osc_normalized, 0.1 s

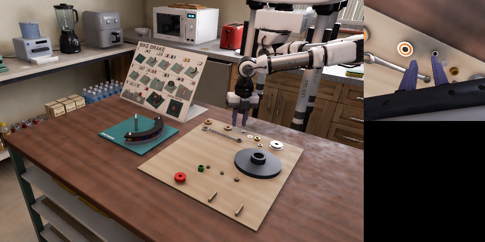R 559 20 52, 1 0 -100, -61 80 -1, 27. Base. Camera 1441 361 536, -73 -51 -46, -58 81 2

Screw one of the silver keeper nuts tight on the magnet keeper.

[-0.028, 0.028, -0.002, 0.000, 0.000, 0.000, 0.51, 0.000, 0.000, 0.000]
